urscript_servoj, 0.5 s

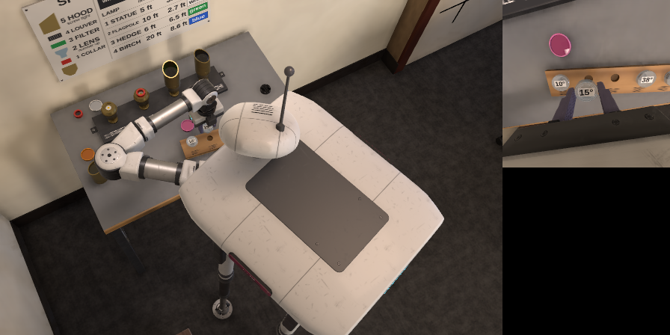R joints -42 91 89 141 89 90 97, 513 -144 96, 0 0 -100, -26 -96 0, 41. Torso joints 633. Base. Camera -163 439 1719, 25 -32 -91, -72 -69 5
servoj([-0.7404, 1.5912, 1.5595, 2.4523, 1.5458, 1.5641, 1.6976])
rq_move(161)
set_torso([0.633])
set_base([0.000, 0.000, 0.0000])

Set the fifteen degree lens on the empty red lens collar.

servoj([-0.7931, 1.6422, 1.4356, 2.1181, 1.4346, 1.6539, 2.0734])
rq_move(175)
set_torso([0.628])
set_base([0.000, 0.000, -0.0001])
